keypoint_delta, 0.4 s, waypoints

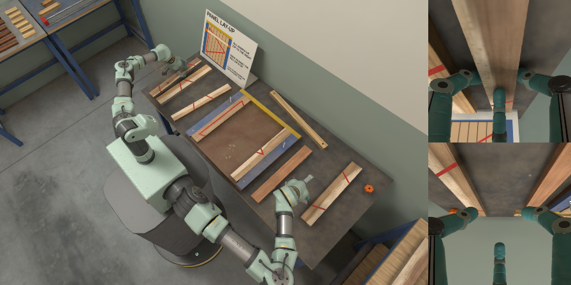R 307 1175 398, 51 73 45, -29 -34 89, 67, tips 0 -42 146, 36 21 147, -35 21 146. L -299 1291 1219, 30 92 25, -91 20 36, 32, tips 0 31 146, 23 -19 146, -9 -5 138. Base. Camera 2163, -7 88 47, 100 8 0

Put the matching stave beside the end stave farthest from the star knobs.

R500500500t500500500i500500500m500500500 L500459500513497494487502505t500480492i483527488m496498504 B500500500
